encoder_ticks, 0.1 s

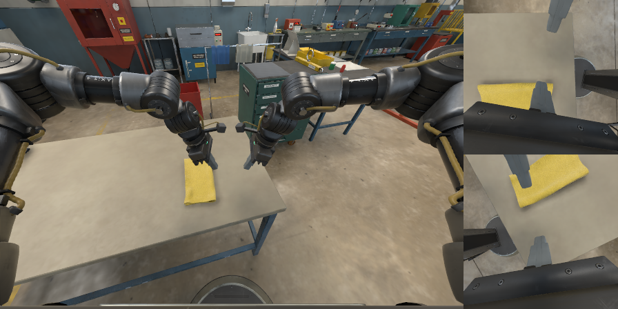R joints 108 22 -106 109 -55 13 92, 498 -56 980, 2 35 -94, 100 -3 1, 0. L joints 109 23 -108 108 -54 15 88, 498 64 980, -1 -34 -94, -100 2 0, 0. Torso joints 704. Base. Head 0 45. Camera 132 1 1403, 71 0 -71, 0 -100 0
3280,2302,838,3286,1422,2193,3092,0,3287,2306,824,3277,1428,2219,3053,0,704,0,0,2048,2048,2560

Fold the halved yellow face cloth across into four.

3280,2302,838,3286,1422,2193,3092,0,3288,2305,824,3275,1427,2220,3053,0,704,0,0,2105,2048,2560
